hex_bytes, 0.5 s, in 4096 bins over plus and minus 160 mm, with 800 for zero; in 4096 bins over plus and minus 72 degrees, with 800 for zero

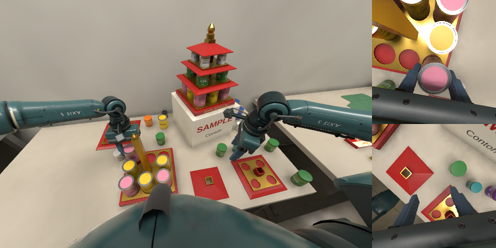R 180 390 266, -17 98 6, 34 0 94, 63. L -234 450 298, 4 98 -20, -98 0 -19, 52. Base. Head -10 44. Camera 1291, 0 69 72, 100 0 0

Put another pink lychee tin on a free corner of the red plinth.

8008008008008008006CD7E97FD8788008008009F9800800800800800
